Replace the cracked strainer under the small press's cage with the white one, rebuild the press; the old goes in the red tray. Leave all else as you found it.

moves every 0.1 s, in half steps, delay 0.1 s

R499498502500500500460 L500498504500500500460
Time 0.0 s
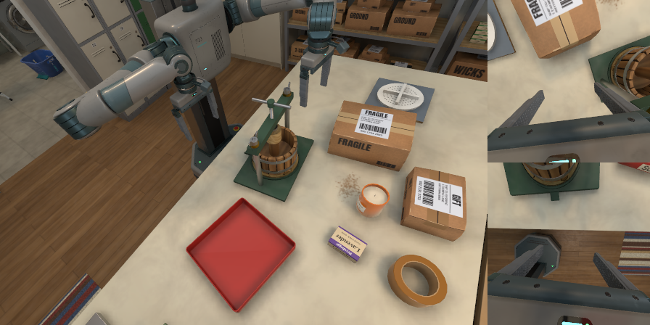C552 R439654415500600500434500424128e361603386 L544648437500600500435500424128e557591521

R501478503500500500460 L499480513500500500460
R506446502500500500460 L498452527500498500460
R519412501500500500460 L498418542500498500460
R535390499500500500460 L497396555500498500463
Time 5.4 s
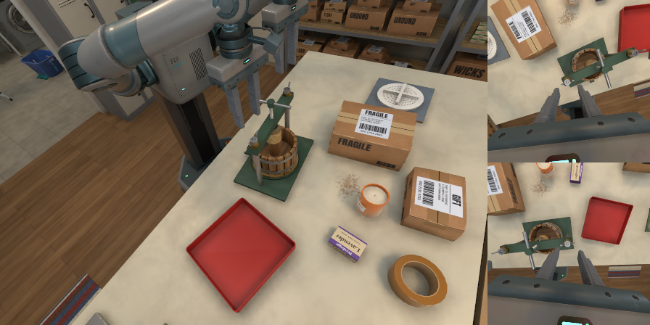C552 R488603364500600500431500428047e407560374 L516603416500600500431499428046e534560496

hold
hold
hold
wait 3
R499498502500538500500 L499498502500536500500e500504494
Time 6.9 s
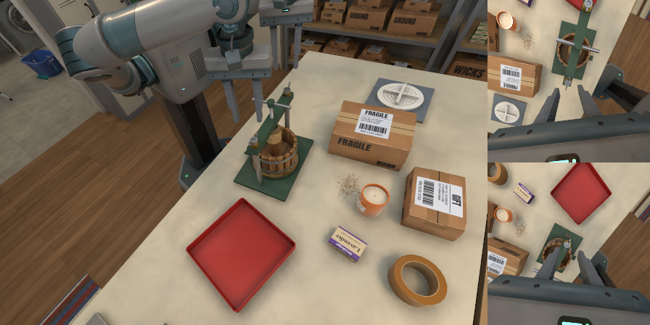C552 R488603364499600500403499523047e406555378 L516603416499600500402499518046e534559495

R504550502 L503550503498538499500e522532500
R506576502e499526480 L505576504e526536504
R506588502e498530478 L505588504
R503580503 L501580503
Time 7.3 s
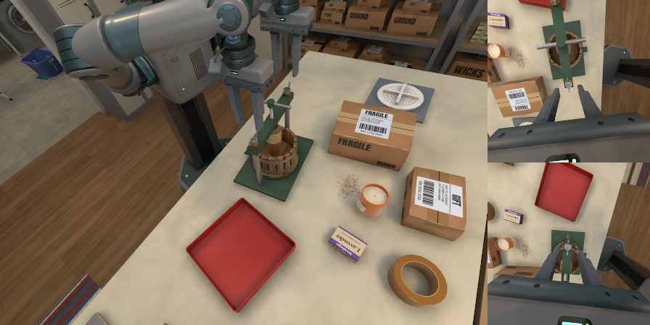C552 R488610364499600500416500554047e405555377 L517610416500600500412500548046e537564496

R500564504 L498566504
R498544504 L498546504
R497530503 L497532503
R497516501 L497518501
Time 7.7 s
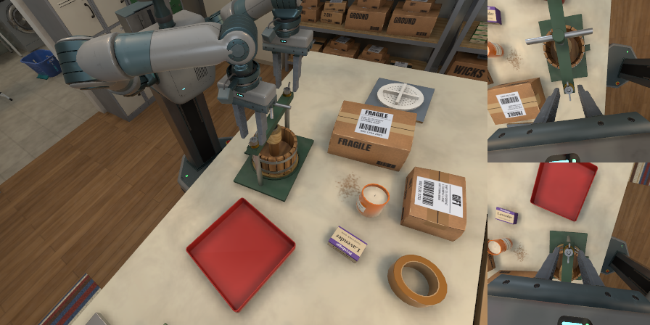C552 R489623364499600500416500554047e404559374 L517623416500600500412500548046e541569497

hold
L499500502
R498498504500500500460 L499498502500500500460
R498498504500500500460 L499498502500500500460
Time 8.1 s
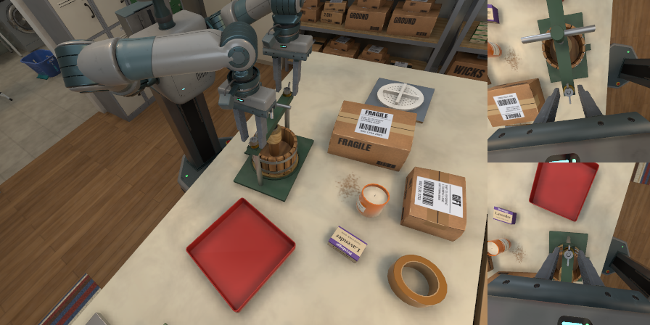C552 R489625364500600500416500554047e404560373 L517625416500600500412500548046e541571497

R498498504500500500471 L499498502500500500466
R498498504
hold
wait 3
R498498504500460500500 L499498502500454500500
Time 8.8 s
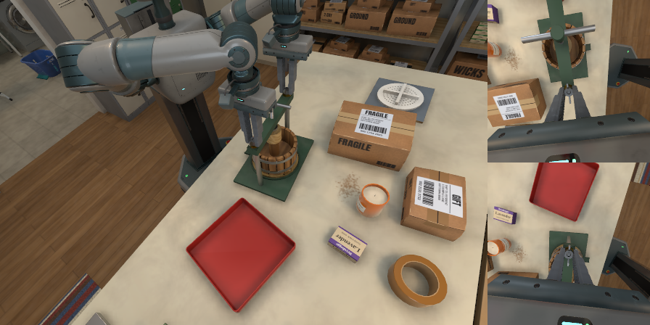C552 R489625364500600500416500554020e404560373 L517625416500600500412500548019e542571497

R498498504500418500500e505522487 L499498502500408500500e488476502
R498498504500384500500 L499498502500372500500
R498498504502374501500 L499498502500362500500e479462504
R498498504502372501500e507532483 L499496502500360500500
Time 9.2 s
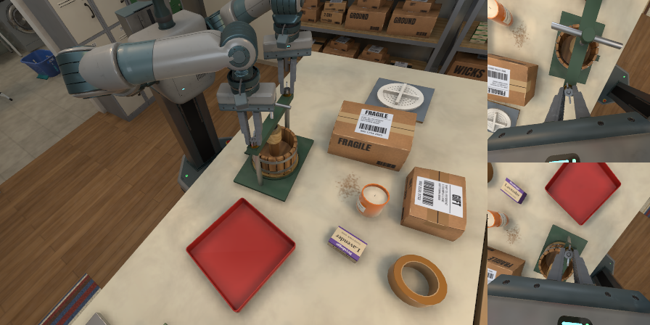C552 R489625364500600499401500510020e404562371 L517625416500600500400500498019e540568498

R498498504502372501500 L499496502500360500500
R499498502502372501500 L499496502500360500500
R499498502502374501500e509528489 L499496502500360500500e474464500
R499498502500374500500 L497496501500360500500
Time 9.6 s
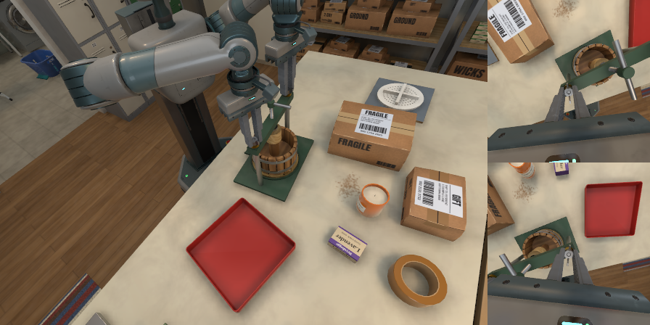C552 R489625364500600500421500439020e404567368 L517625416500600500434500425019e537561499

R499498502500380500534 L497496501500368500535e468460500
R498498504500416500500 L497496501500406500500
R498498504500456500500
L501498503500484500500
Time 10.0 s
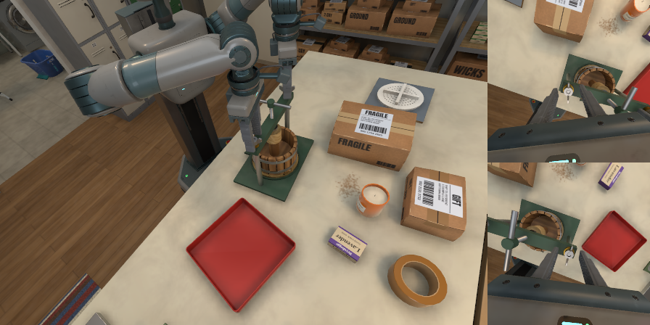C552 R489625364500600500472500404054e405571367 L517625416500600500498500400054e532554500

R498496499500500500500 L500498500500500500500
R491486485500516500500 L495488487500516500500
R476478475500530500500 L483478473500530500500
R446478489500542500500 L451478478500542500500
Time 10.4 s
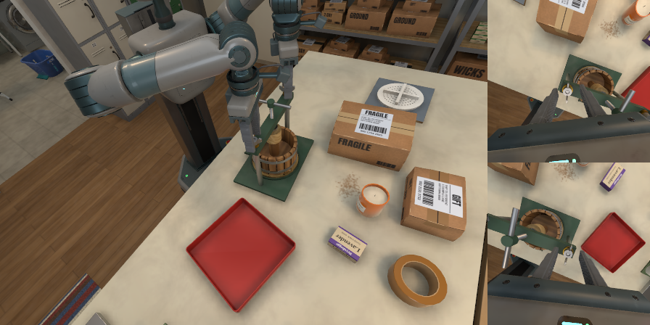C552 R488624363500600500470500405054e405571366 L517624415500600500497500400054e531554500

R422486507500546500500 L424486486500546500500
R425494493500546500500e433488485 L431494474500548500500
R450494460500546500500 L462496450500546500500
R500498433500546500500 L514498434500546500500e482532434
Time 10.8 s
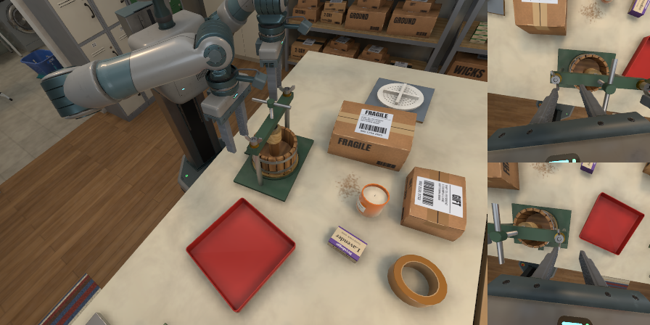C552 R476621360500600500443500418054e393568364 L506621409500600500467500406055e527555491

R540500428500548500500 L557502441500546500500e497542449
R571502458500548500500 L579502476500546500500e516536483
R579500498497548501500 L579500517497546501500e535528519
R560496553497546501500 L550496564498546499500
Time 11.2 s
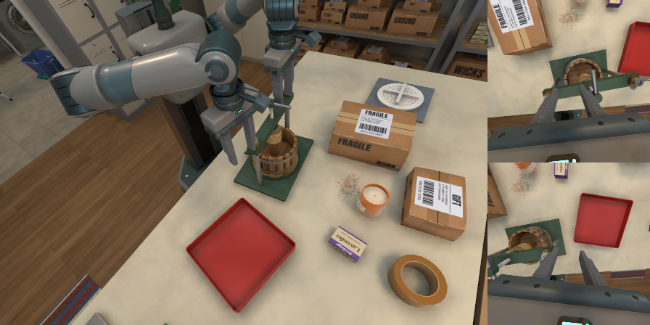C552 R483622350500600501424501434053e399569365 L515622401500600501445501417054e527560485

R529492592498546499500 L510494593498548499500
R485494611498546499500 L463494601499548497500
R447494603498546499500e444466499 L425496588500548500500
R421496567500546500500e425470493 L408496551502546501500
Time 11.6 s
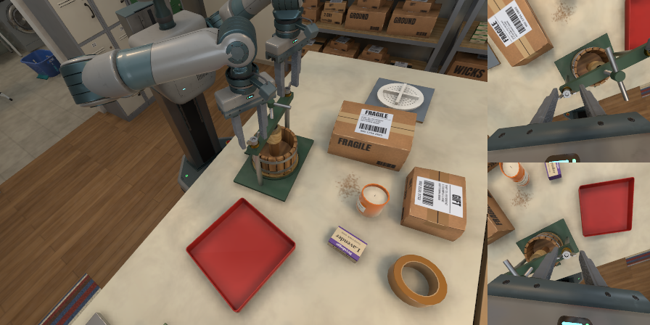C552 R486622367500600499408499461054e401564369 L514622417500600499421500438054e536560500

R413498523503546499500 L411496507502546501500
R429500468503546499500 L438498457502546501500e471508438
R455500430502546501500 L470500425502546501500e469520422
R498498415502548501500 L514500419502546501500e478530428
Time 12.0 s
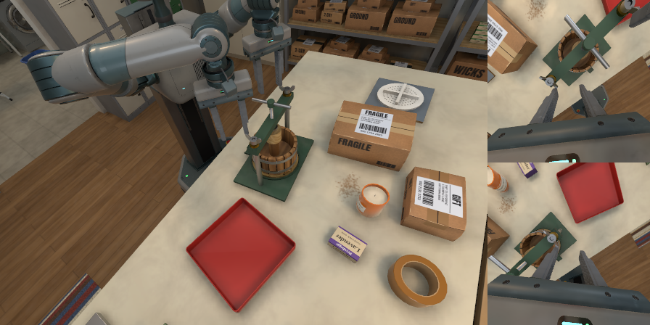C552 R475621368501600499401500484054e391562367 L503621416500600500409500459054e534559497

R535498426502548501500 L548500435500546500500e493536448
R567498469500548500500 L571500480497546501500e517532490
R579498517497546501500 L575498529497546501500
R572496571497546501500 L558496580498546499500
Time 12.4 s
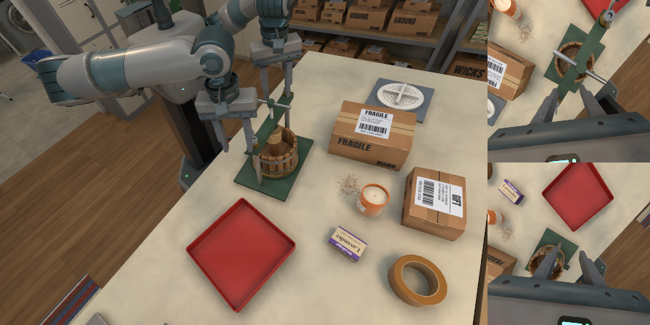C552 R482622357500600501401500516053e398563369 L512621407499600501401499489054e534565489

R551496603497546501500 L531496610498546499500
R510496612498546499500e508466527 L489498612498546499500
R471496596499546497500e473462517 L456496592500546500500
R436496551501546498500 L430496545503548499500
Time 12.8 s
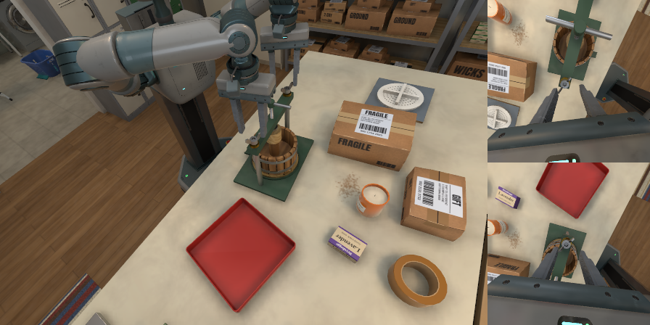C552 R488621372499600499408500539054e403559374 L515621423500600499401500513055e541566501

R419496503503546499500 L420496495503546499500e481496462
R428498455503546499500 L433498448503546499500e469502429
R449498423502548501500 L462500419502546501500e464510418
R496498420500548500500 L506500422501546503500
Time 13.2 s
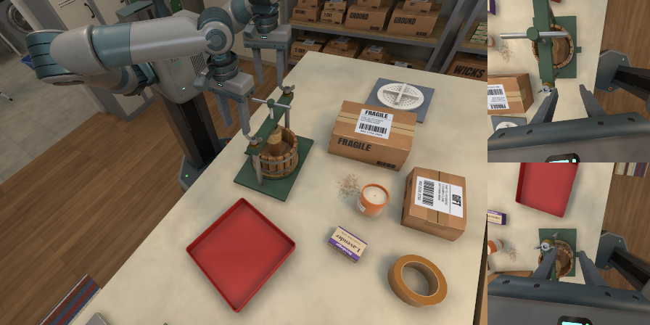C552 R477621373500600500422500563054e392554373 L503621422501600500408501540054e540565500

R541498437500548500500 L547500444500546500500
R583498478499546502500 L582498490498546499500
R605498519497546501500 L597498533498548499500
R595498563498546499500e597490548 L586498574498546499500e552526573
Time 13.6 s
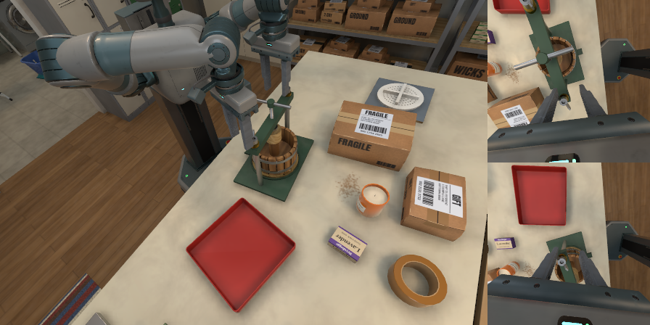C552 R483621363499600501443499582053e397556373 L511621413500600501423500564054e538570491

R570496587498546499500e566478549 L559498598500546500500e549520585
R515496589498546499500 L507496594500546500500e536510571
R467496575498546499500 L461494573500546500500
R428496539501546498500 L427496530500546500500
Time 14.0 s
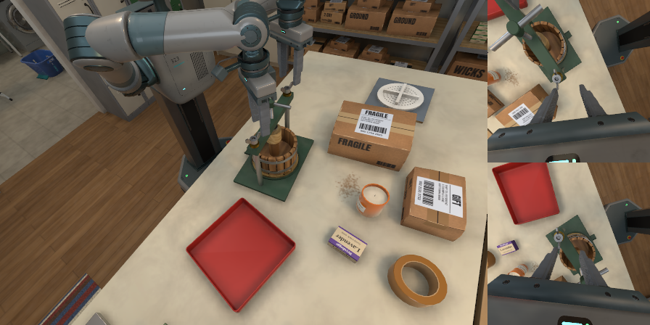C552 R493621378499600499471500596054e407550382 L518621429500600499447500585055e547573507

R409496499501546498500 L413496490501546498500
R424498458503546499500 L429498451502548501500
R458498433502546501500e471520471 L459498431502548501500
R517500433500546500500e529532482 L519500439502546501500e480504455
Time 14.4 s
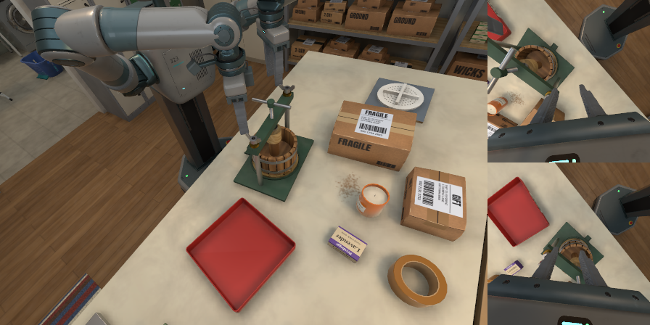C552 R481620376500600500495500600053e397547381 L507620426500600500469500595054e545573501

R562498450499546502500e573532502 L562498459500546500500e490496487
R566484471499546502500e579514519 L568484482498546499500e498490506
R547470487497546501493e557502524 L547470496498546499492e495484507
R516470487498546499500e524502510 L522470489498546499500e490488494
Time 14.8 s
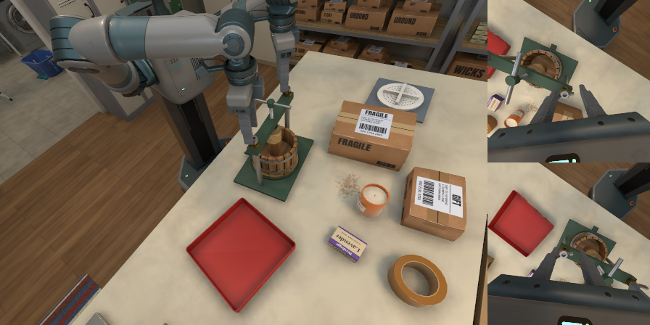C552 R489620367499600501523499597053e404551380 L515620419499600501497499600053e542573496

R493480484497544497500e503510493 L505482483498544499500
R486494486499532497500 L499494482500530500500
R491500490
hold
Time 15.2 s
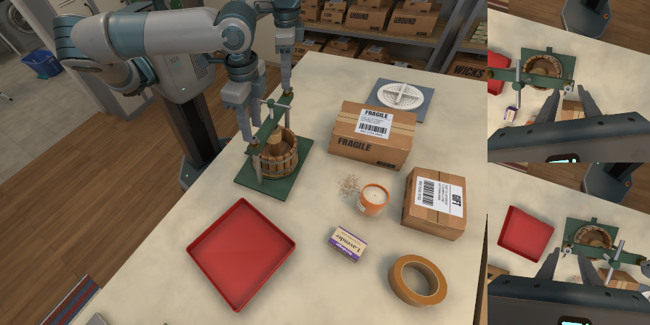C552 R489617364500600500545500589046e405551380 L517617416499600500520500598046e541571495

hold
L500498504498500499500
hold
hold
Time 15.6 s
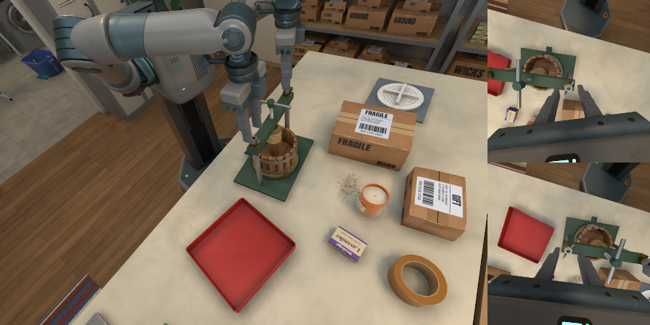C552 R489617364500600500546500589046e405552380 L517617416500600500520500598046e541571494

hold
R497498501500532500500 L497498501500540500500e494490498
R499498502500564500500e509506499 L497498503500580500500e497496497
R498498504500590500500 L497498503500610500500e500502496
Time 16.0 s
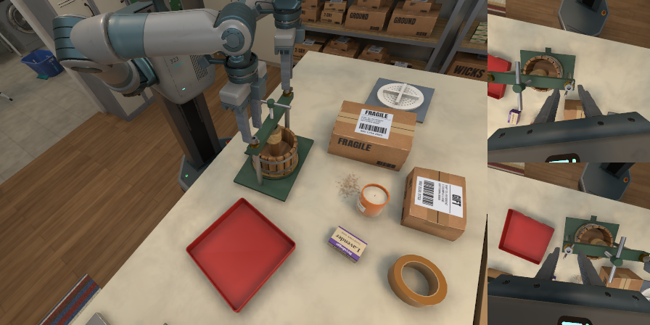C552 R489617364500600500554500584046e405551380 L517617416500600500531500595046e541571495

R499502502500590500500e510510496 L497502503500612500500e499502497
R497518501499564502500e508520486 L500518500498580499500
R498536499499534502500 L500534500498542499500
R497538501 L498538499
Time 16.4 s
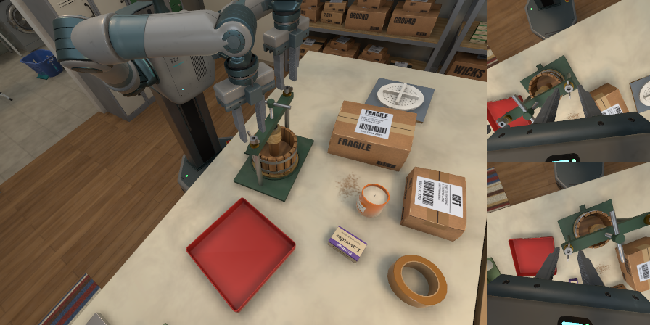C552 R489618364500600500586500551046e405552380 L517618416500600500578500563046e540570495

R500530500 L499530502
R499514502 L497516501
hold
R497500503 L497500503
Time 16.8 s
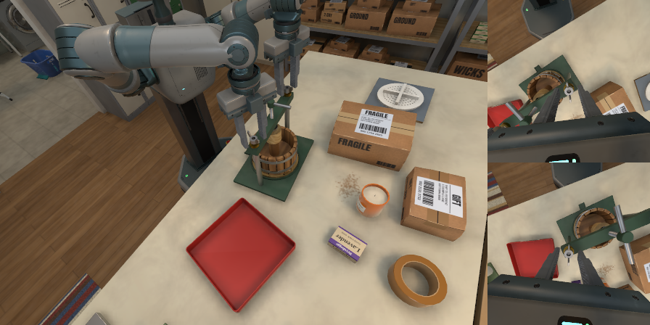C552 R489624364499600500587501549046e405554377 L517624416500600500580500560046e542573495

R497498501500500500460 L498498504500500500460
R499498502500500500460 L499498502500500500460
R499498502500500500460 L499498502500500500460
R497498503500500500480 L497498501500500500480
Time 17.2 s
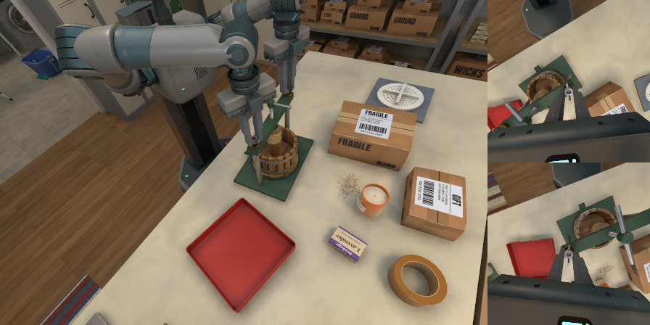C552 R489624364499600500587501549020e405555377 L517624416500600500580500560019e542574495

R497498503501492498500 L497498501500492500500
R499498502500456500500 L497498501500458500500e494488500
R499498502500414500500 L497498501500416500500
R499498502500384500500 L497498501500386500500e485470505
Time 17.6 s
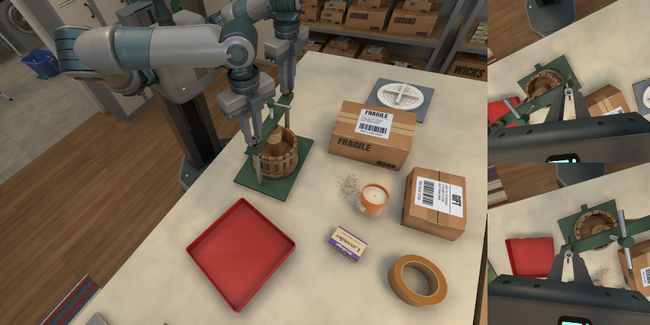C552 R489624364499600500580500560020e404555377 L517624416500600500571500570019e542573495

R499498502501372498500 L497496501500374500500
R499498502501368498500 L497496501500372500500e483468504
R499496502500368500500 L497496501500372500500
R499496502500368500500e507530483 L497496501500372500500e481468503
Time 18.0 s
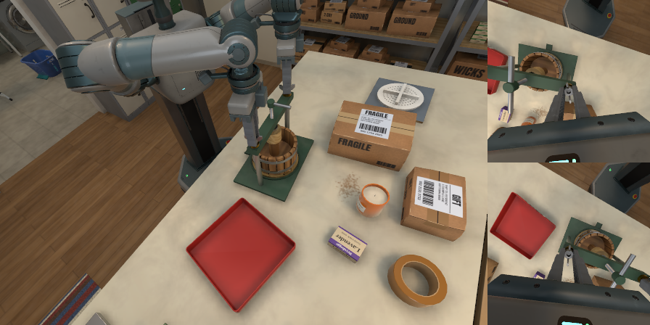C552 R489624364500600500517501599020e404560373 L517624416500600500505500600019e540568497

R499496502502368501500 L497496501500372500500
R499496502502368501500 L497496501500372500500e478464502
R499496502502368501500 L497496501500372500500
R499498502501368498500 L497496501500370500500e474464500
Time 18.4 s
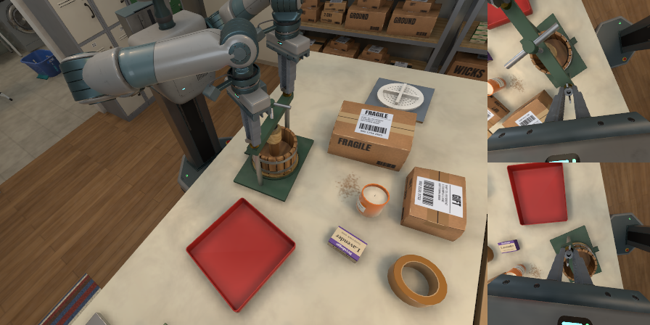C552 R489623364499600499442500581020e405565370 L517623416500600500435500576019e537562499

R499498502501368498500e505526487 L498496499500370500500
R499498502503368499500 L498496499500370500500
R497496501502376501500 L497496501500378500500e472466499
R497494501500412500500 L497494501500414500500
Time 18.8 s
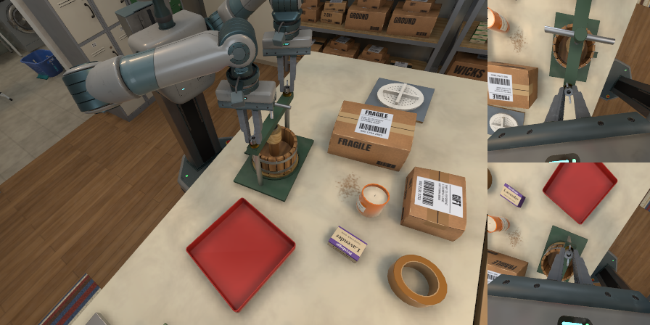C552 R489623364500600500401500516020e405569367 L517623416500600501400500509019e533555500

R497492501500454500500 L497492501
hold
L497494501
hold
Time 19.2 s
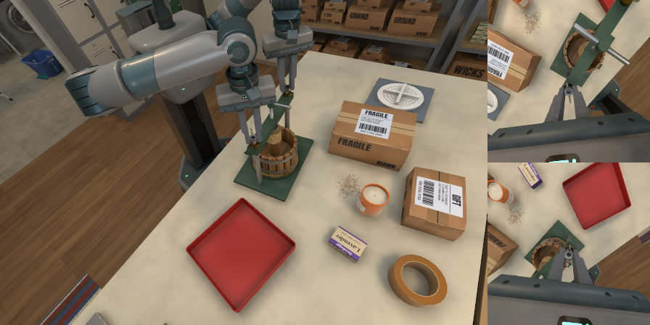C552 R489622364500600500401500487020e405571366 L517623416500600501402500481019e530552500

hold
R499478502 L497478501
R497456501500498500500 L498458504498498499500
R491434501500486500500 L495436511498488499500
R476434501498474499500 L488434523500476500500e479468515
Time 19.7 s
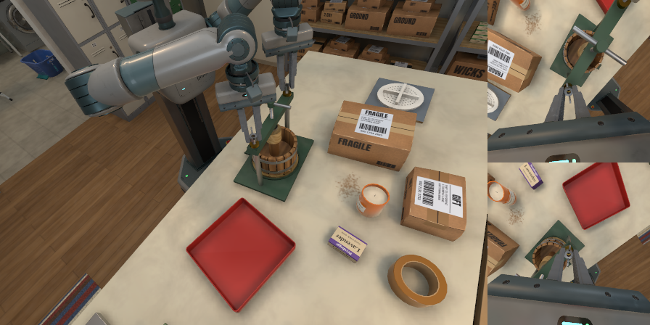C552 R489620364500600500401500487020e405570367 L517620416500600500402500481019e529551500

R451476497498464499500 L475476544500466500500e489470532
R424530490500462500500 L464530567500464500500e502480548
R407576484500460500500 L456574581500464500500e515492558
R401592483502460501500 L453590587502464501500e518496557
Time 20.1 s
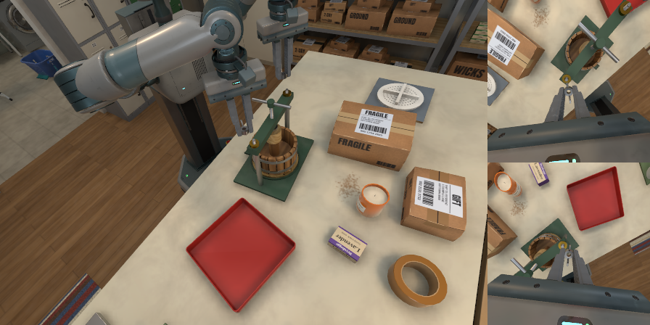C552 R482615363501600499405500469020e399569366 L514615422500600500407500464019e527545506

R400594485502460501500 L453594589502462501500e517496548
R399594487501460503500 L452594591502462501500e513496542
R406594487499458502500 L455596588499460502500e508496534
R412598488499456502500 L458600580499460502500e504498521
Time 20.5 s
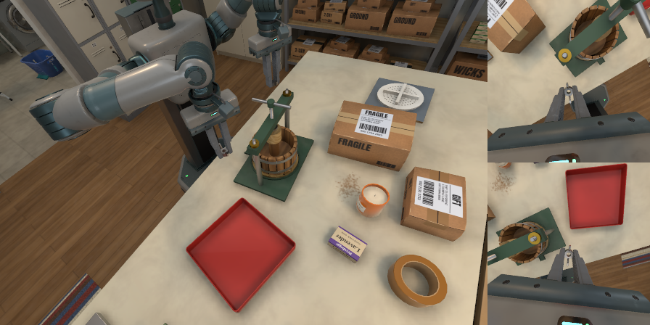C552 R465631360501600500415501448020e381579357 L506631436501600500417500445019e529544516

R428606490500458500500 L466608566499460502500e516518502
R442616494502460501500e442566483 L474618552502462501500e534540481
R465626496502462501500e463566485 L484626534502464501500e549568460
R481630499500462500500e482564486 L492628520502464501500e555584449
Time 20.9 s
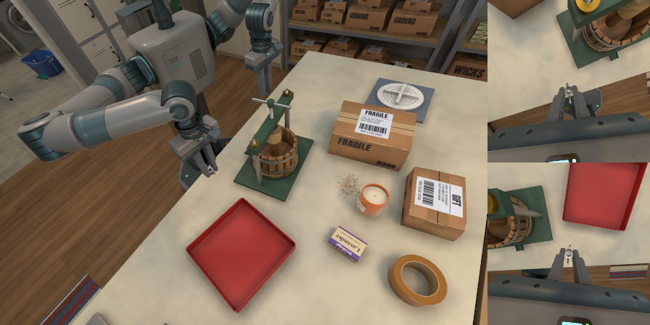C552 R452649357501600500431500428020e367591352 L499650448500600500432500427019e531545518

R493624501500464500500e495562487 L496622509499466502500e552588448
R497610503500468500500e500556489 L498610506500470500500e548588451
R498588504500478500500e503546493 L497590503498480499500e542582461
R498570504e502536494 L497570503
